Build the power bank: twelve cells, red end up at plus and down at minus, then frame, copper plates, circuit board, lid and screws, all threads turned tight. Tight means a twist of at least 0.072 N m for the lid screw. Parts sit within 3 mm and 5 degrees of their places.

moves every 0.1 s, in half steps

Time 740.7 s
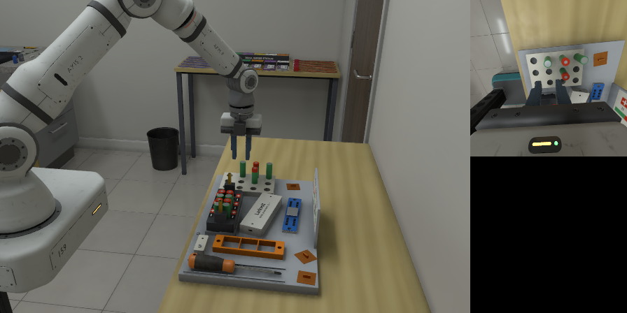C526 R505634527500600500599500486028e447518479

R510522566
R507524538
R503522516
R501512503
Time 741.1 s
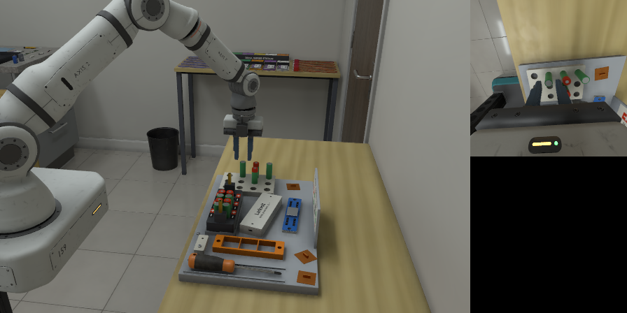C526 R506639534500600500599500486028e450525485

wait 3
R500500500
hold
hold
R499506497
R499512497
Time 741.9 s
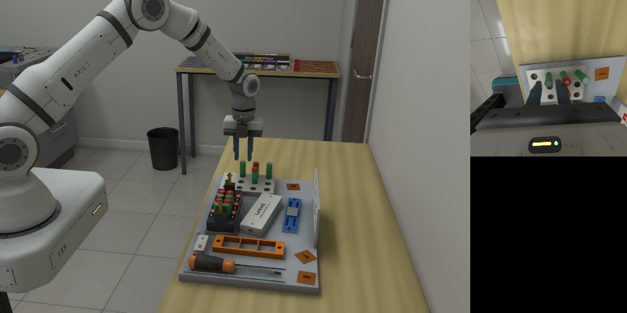C526 R506639534500600500599500486028e450526485

R499514497
R501512498
R501508498
hold
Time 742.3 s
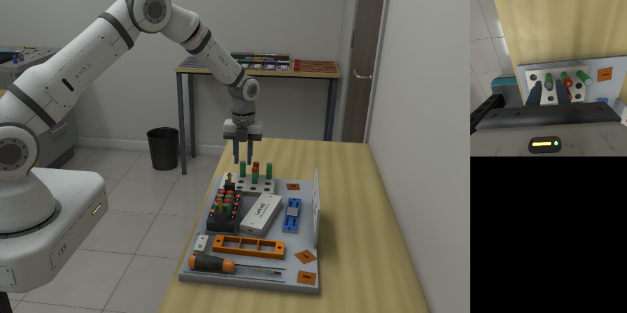C526 R506642533500600500599500486028e450527485

hold
R500498500500498500486
hold
R500500500500500500500
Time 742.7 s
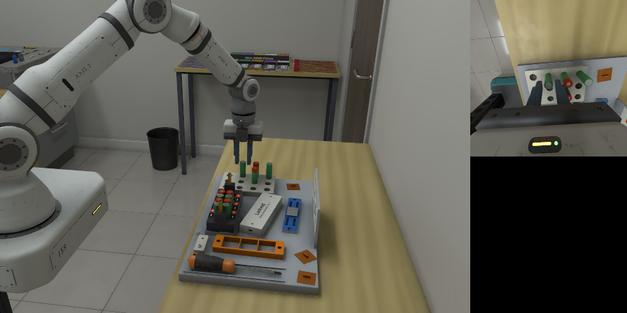C526 R506642533500600500599500486021e450527485

hold
hold
hold
R498492499500500500496
R498476499
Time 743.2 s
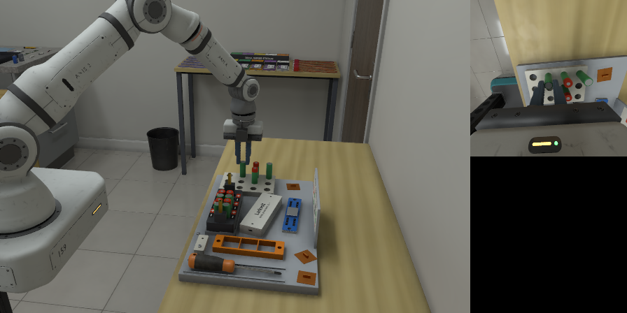C526 R506642533500600500599500486017e450527485

R498450493
R495424482
R489410463
R481414441
